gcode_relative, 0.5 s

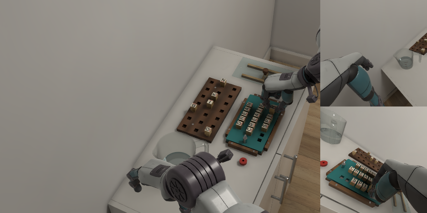R 570 -9 67, 7 2 -100, 98 17 7, 4, tips 21 40 153, 24 73 155, 9 55 79. L 537 570 308, 0 1 -100, -100 0 0, 119, tips 22 14 152, 30 -130 154, 6 -130 154. Camera 138 923 1242, 48 -45 -75, -76 -64 -9

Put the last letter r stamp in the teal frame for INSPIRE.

T1 G91 G1 X1.1 Y1.8 Z-3.6 A-0.7 B1.6 C-0.8 S0.5
